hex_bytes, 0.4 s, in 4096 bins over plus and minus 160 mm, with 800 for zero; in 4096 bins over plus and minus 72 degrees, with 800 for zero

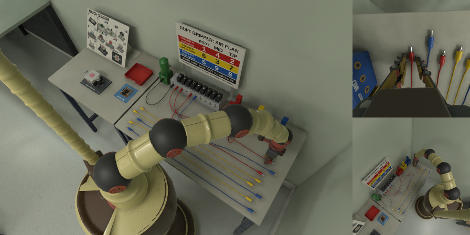R 390 1275 490, 0 100 0, -59 0 -81, 27. Base. Camera 2135, -7 85 52, 100 9 0

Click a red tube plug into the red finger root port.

8037FC804800800800FFA800800800
